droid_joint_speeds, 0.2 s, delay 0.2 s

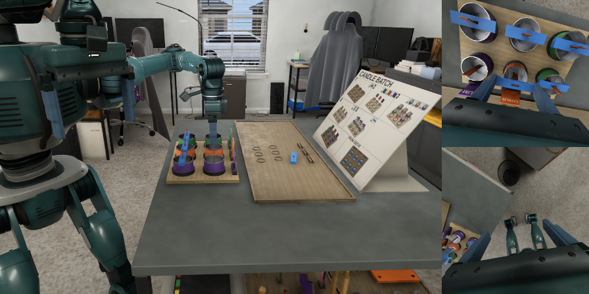R joints 120 13 -91 85 -61 98 -106, 416 1 275, 0 0 -100, 0 -100 0, 110. L joints 82 110 -79 131 -87 90 -114, 252 437 90, 0 1 -100, -70 71 0, 75. Torso joints 364. Base. Camera 894 -211 430, -63 67 -38, 73 69 0

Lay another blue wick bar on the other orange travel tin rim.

[0.00, 0.00, 0.00, 0.00, 0.00, 0.00, 0.00, 0.00, -0.04, 0.00, -0.05, 0.01, -0.05, -0.08, 0.00, 0.41, 0.000, 0.000, 0.000, 0.00]
